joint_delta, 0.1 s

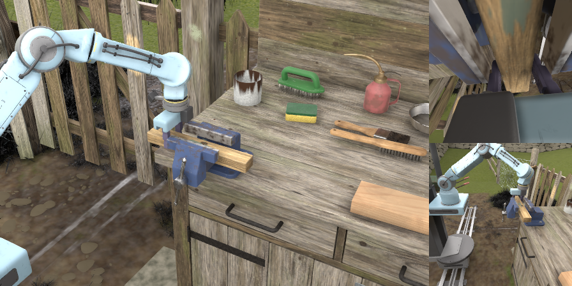R joints 7 48 -34 75 5 78 26, 614 -257 89, -1 0 -100, -100 1 1, 43. Torso joints 485. Base. Camera -421 -979 890, 72 42 -55, 50 -87 -1

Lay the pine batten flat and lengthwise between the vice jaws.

R498505500506506486504491 B500500500
